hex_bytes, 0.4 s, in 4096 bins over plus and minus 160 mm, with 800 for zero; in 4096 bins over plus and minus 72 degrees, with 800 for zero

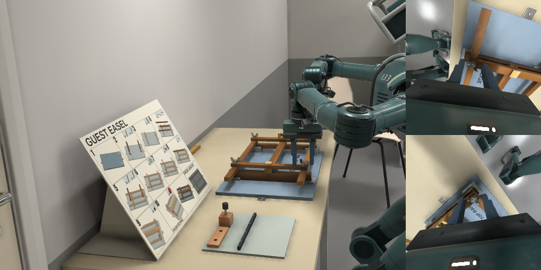R 366 460 1662, 0 100 0, 70 0 -72, 39. L 274 462 1379, 1 100 0, -96 1 28, 39. Base. Camera 1323, -2 26 97, 100 6 0

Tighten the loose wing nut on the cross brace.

7FE8008047FD8006E4FF780280080B7FD7FB6E1FF5800800800
